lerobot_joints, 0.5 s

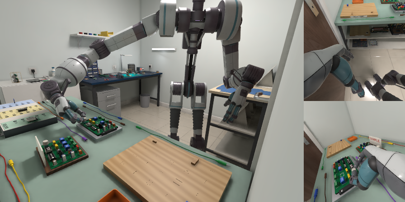R joints 6 68 -23 67 146 -63 -47, 469 -578 46, -16 74 -65, 97 23 2, 3, tips 26 41 133, 27 73 136, 9 56 78. L joints -22 19 5 139 38 -91 10, 256 187 50, -40 -26 -88, -91 25 34, 119, tips 21 14 152, 30 -130 154, 6 -130 154. Torso joints 569. Base. Camera 1132 -182 376, -95 -8 -31, -9 100 2
{"right_j1.pos": 6.4, "right_j2.pos": 68.3, "right_j3.pos": -22.9, "right_j4.pos": 67.4, "right_j5.pos": 145.5, "right_j6.pos": -62.5, "right_j7.pos": -47.0, "right_grip.pos": 2, "right_thumb_x.pos": 25.8, "right_thumb_y.pos": 41.3, "right_thumb_z.pos": 132.9, "right_index_x.pos": 26.8, "right_index_y.pos": 72.8, "right_index_z.pos": 136.0, "right_middle_x.pos": 8.8, "right_middle_y.pos": 55.9, "right_middle_z.pos": 78.0, "left_j1.pos": -21.6, "left_j2.pos": 18.7, "left_j3.pos": 4.6, "left_j4.pos": 138.5, "left_j5.pos": 37.5, "left_j6.pos": -91.2, "left_j7.pos": 9.7, "left_grip.pos": 100, "left_thumb_x.pos": 21.4, "left_thumb_y.pos": 13.6, "left_thumb_z.pos": 151.9, "left_index_x.pos": 29.9, "left_index_y.pos": -129.6, "left_index_z.pos": 153.6, "left_middle_x.pos": 5.8, "left_middle_y.pos": -130.1, "left_middle_z.pos": 154.5, "t1.pos": 568.7, "forward.pos": 0.0, "left.pos": 0.0, "turn_left.pos": 0.0}

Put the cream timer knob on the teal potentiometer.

{"right_j1.pos": 5.6, "right_j2.pos": 67.3, "right_j3.pos": -20.6, "right_j4.pos": 67.2, "right_j5.pos": 143.6, "right_j6.pos": -63.2, "right_j7.pos": -46.2, "right_grip.pos": 6, "right_thumb_x.pos": 24.8, "right_thumb_y.pos": 37.7, "right_thumb_z.pos": 132.8, "right_index_x.pos": 25.8, "right_index_y.pos": 77.4, "right_index_z.pos": 135.8, "right_middle_x.pos": 8.8, "right_middle_y.pos": 54.9, "right_middle_z.pos": 82.0, "left_j1.pos": -21.5, "left_j2.pos": 18.7, "left_j3.pos": 4.7, "left_j4.pos": 138.6, "left_j5.pos": 37.5, "left_j6.pos": -91.2, "left_j7.pos": 9.7, "left_grip.pos": 100, "left_thumb_x.pos": 21.3, "left_thumb_y.pos": 13.5, "left_thumb_z.pos": 151.9, "left_index_x.pos": 29.9, "left_index_y.pos": -129.6, "left_index_z.pos": 153.6, "left_middle_x.pos": 5.7, "left_middle_y.pos": -130.1, "left_middle_z.pos": 154.5, "t1.pos": 568.4, "forward.pos": 0.0, "left.pos": -0.1, "turn_left.pos": 0.0}
